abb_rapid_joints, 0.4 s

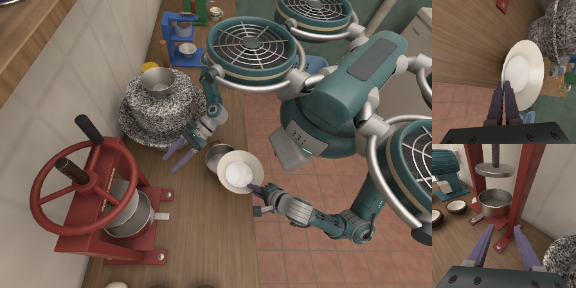R joints 53 74 -67 132 -164 64 78, 435 -273 240, 86 -8 -50, -10 -100 0, 45. L joints 36 22 -43 111 72 -88 -136, 270 -31 159, -12 -63 -77, -27 -72 64, 4. Torso joints 579. Camera 567 32 882, -40 -34 -85, -71 70 5
T_ROB_R: MoveAbsJ [53.0,74.5,-67.3,132.3,-163.7,64.1,78.4], vmax, fine, tool0;
T_ROB_R: g_MoveTo 45.4;
T_ROB_L: MoveAbsJ [36.0,21.6,-43.5,111.1,71.9,-88.2,-135.6], vmax, fine, tool0;
T_ROB_L: g_MoveTo 4.2;
Set_torso [579.0];

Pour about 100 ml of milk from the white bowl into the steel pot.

T_ROB_R: MoveAbsJ [53.0,74.5,-67.3,132.2,-163.8,64.1,78.3], vmax, fine, tool0;
T_ROB_L: MoveAbsJ [39.6,17.0,-47.9,110.9,67.4,-91.0,-129.5], vmax, fine, tool0;
T_ROB_L: g_MoveTo 0.3;
